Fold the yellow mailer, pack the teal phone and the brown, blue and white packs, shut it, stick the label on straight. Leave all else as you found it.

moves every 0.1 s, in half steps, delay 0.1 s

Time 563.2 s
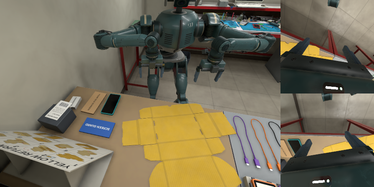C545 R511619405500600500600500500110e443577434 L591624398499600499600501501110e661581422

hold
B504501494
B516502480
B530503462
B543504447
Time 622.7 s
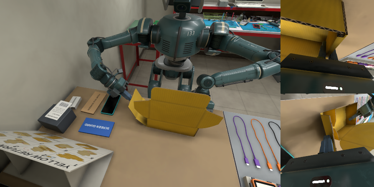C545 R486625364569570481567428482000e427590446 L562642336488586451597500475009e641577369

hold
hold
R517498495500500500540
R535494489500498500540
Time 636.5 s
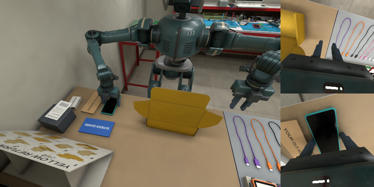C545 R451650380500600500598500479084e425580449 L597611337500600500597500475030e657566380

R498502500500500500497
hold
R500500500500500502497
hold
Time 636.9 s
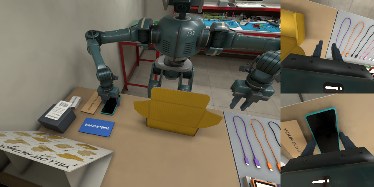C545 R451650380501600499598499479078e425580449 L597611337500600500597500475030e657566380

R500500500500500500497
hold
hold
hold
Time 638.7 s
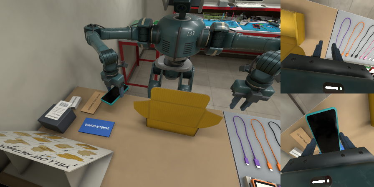C545 R464623376500600500581500442076e428570444 L597611337500600500597500475030e657566380

R573488480500566498500
R573488480498566498500e530476454
R575488477498566500500
R579488477500566500500 L500500500
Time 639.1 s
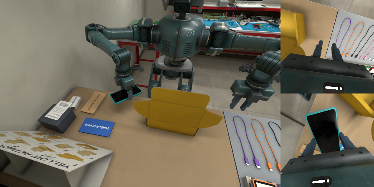C545 R479621372500600500546500411076e433567434 L597611337500600500597500475030e657566380

R592490472500566498500
R606492467498564498500
R617498463500556500500
R623502460500546500500e587486424
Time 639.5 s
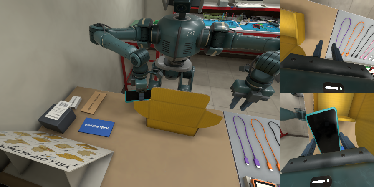C545 R499619366500600500502500400076e444563421 L597611337500600500597500475030e657566380

R624506458500536500500e596490428
R621510454498530498500e603498433
R621518450498520498500e609508440
R609524450
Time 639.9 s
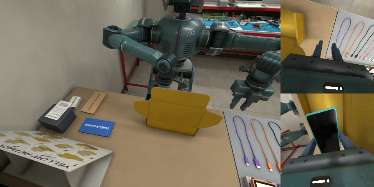C545 R524621357500600500477500403076e463561405 L597611337500600500597500475030e657566380

R569518466500502500500
hold
R500500498
hold
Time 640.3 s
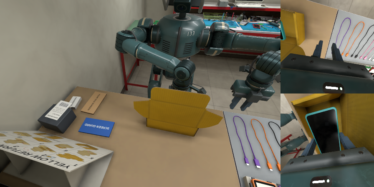C545 R536624351500600501474500403076e479564398 L597611337500600500597500475030e657566380

hold
hold
hold
R498538498
R498580498
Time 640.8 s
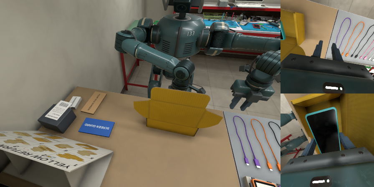C545 R536624351500600500475500403076e478564398 L597611337500600500597500475030e657566380

R496604499
R498594500
R498568500
R500542500
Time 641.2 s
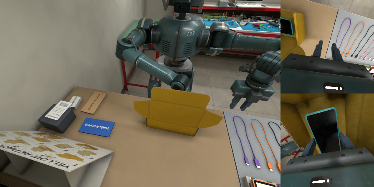C545 R536642350500600500475500403076e478573396 L597611337500600500597500475030e657566380

R500522500
R500512502
R500504500
hold
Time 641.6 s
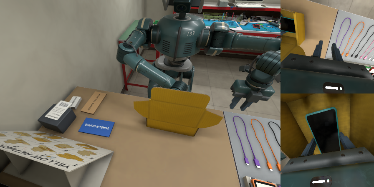C545 R536649350500600500475500403076e479577396 L597611337500600500597500475030e657566380

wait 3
R500500500500500500510
R500498500
R500494500
R500482500
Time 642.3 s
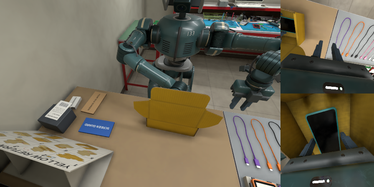C545 R536649350500600500474500403086e479577396 L597611337500600500597500475030e657566380

R500442498
R498398498
R486378503500498500500
R468386512500494500500
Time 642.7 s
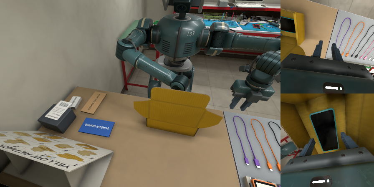C545 R535638350500600500475500403086e478571397 L597611337500600500597500475030e657566380

R434420527500484500500e437452535
R402456539500476500500e409468548
R383482547500472500500
R379492548502470500500
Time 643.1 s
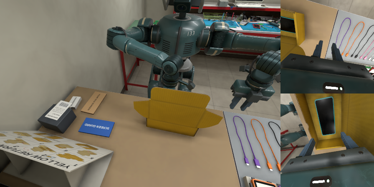C545 R523620355500600500485500401086e466561404 L597611337500600500597500475030e657565380

R381496547502468502500
R381498547500466502500
R378500544500462502500
R375502538502454502500
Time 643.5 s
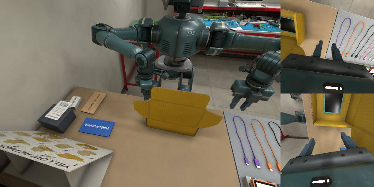C545 R498619366500600500508500400086e445562419 L597611337500600500597500475030e657565380

R374504534502446502500
R376506532502442500500e448518581
R375506530502438500500e458518577
R373506529500438502500e465518574
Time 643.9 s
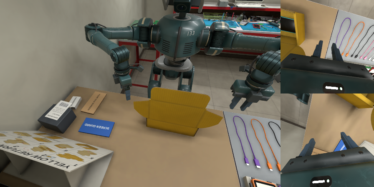C545 R473619373500600500543500410086e432567436 L597611337500600500597500475030e657565380

R373506529500438502500e471520571
R374506531500438502500e478518563
R374508531502436502500e483516558
R379514527502438502500
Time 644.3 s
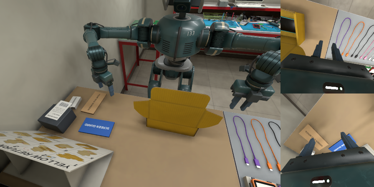C545 R446620379501600500577499437086e425571451 L597611337500600500597500475030e657566380

R403536523500450502500
R430560518500464502500
R463578509500480500500
R487580505500492500500
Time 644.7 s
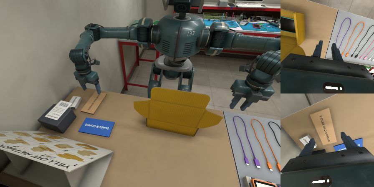C545 R426628384500600500595500468086e423575459 L597611337500600500597500475030e657566380

R500554502
R502520500
hold
hold
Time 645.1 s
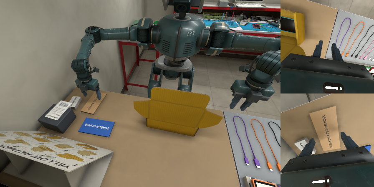C545 R424639385500600500596500471086e423578460 L597611337500600500597500475030e657566380

hold
R501520496500500500511
R502542491
R503548493
